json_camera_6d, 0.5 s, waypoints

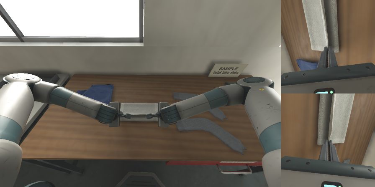R 116 143 698, -4 21 98, 4 -98 21, 4. L -131 141 700, 6 21 98, 3 98 -21, 4. Base. Head 2 46. Camera 1444, 0 -69 -72
{"right": {"position": [0.116, 0.143, 0.698], "rotation": [-0.999, -0.043, -0.030, 0.036, -0.977, 0.209], "gripper": 0.004}, "left": {"position": [-0.131, 0.141, 0.700], "rotation": [0.998, -0.036, -0.050, 0.025, 0.978, -0.209], "gripper": 0.004}, "base": [0.000, 0.000, 0.000], "head": [0.035, 0.803]}

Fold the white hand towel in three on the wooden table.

{"right": {"position": [0.117, 0.143, 0.699], "rotation": [-0.999, -0.043, -0.027, 0.037, -0.977, 0.208], "gripper": 0.028}, "left": {"position": [-0.132, 0.141, 0.700], "rotation": [0.998, -0.036, -0.047, 0.025, 0.978, -0.208], "gripper": 0.028}, "base": [0.000, 0.000, 0.000], "head": [0.038, 0.804]}
